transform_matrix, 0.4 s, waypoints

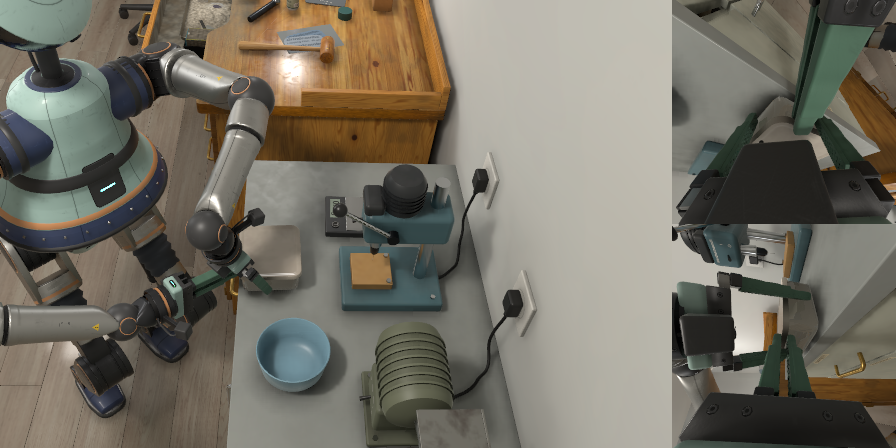R 459 59 52, 16 98 -8, -1 -8 -100, 7. L 480 87 29, 0 40 -91, -100 1 1, 80. Camera 1090 -424 1075, -42 52 -74, 73 68 7
right matrix: 0.987 -0.009 0.159 0.459 -0.159 -0.078 0.984 0.059 0.004 -0.997 -0.078 0.052; gripper: 0.007
left matrix: -0.017 -1.000 -0.003 0.480 -0.914 0.014 0.405 0.087 -0.404 0.009 -0.915 0.029; gripper: 0.080

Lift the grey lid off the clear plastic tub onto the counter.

right matrix: 0.986 0.000 0.166 0.461 -0.166 -0.069 0.984 0.055 0.011 -0.998 -0.068 0.062; gripper: 0.000
left matrix: -0.017 -1.000 -0.004 0.480 -0.907 0.014 0.420 0.093 -0.420 0.011 -0.908 0.022
